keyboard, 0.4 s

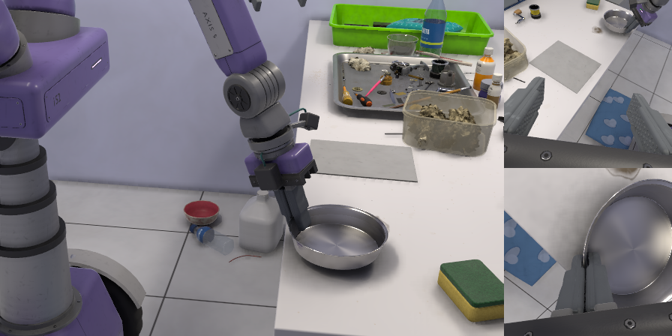R 88 519 879, 34 94 -8, 78 -33 -53, 6. L 68 287 1408, 31 52 -80, -94 5 -34, 94. Camera 551, 1 44 90, 100 -3 0

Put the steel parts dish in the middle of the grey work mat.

R> a1 r37 x5
